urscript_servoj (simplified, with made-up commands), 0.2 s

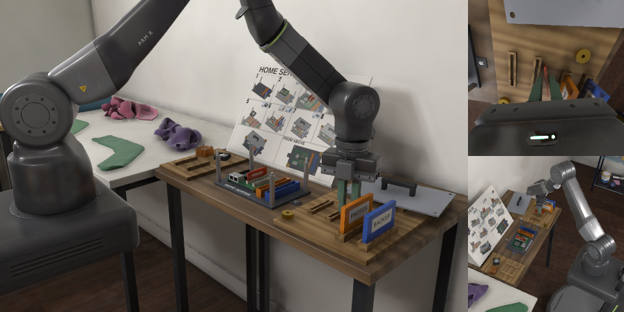R joints 23 60 72 -1 48 -44, 569 -291 41, 0 -1 -100, 36 -93 0, 14. Torso joints 485. Base. Camera -114 -820 446, 56 76 -32, 80 -60 -2
servoj([0.4051, 1.0452, 1.2609, -0.0097, 0.8341, -0.7625])
rq_move(222)
set_torso([0.485])
set_base([0.000, 0.000, 0.0000])

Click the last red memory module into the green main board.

servoj([0.4059, 1.0488, 1.2590, -0.0092, 0.8335, -0.7634])
rq_move(255)
set_base([0.000, 0.000, -0.0001])
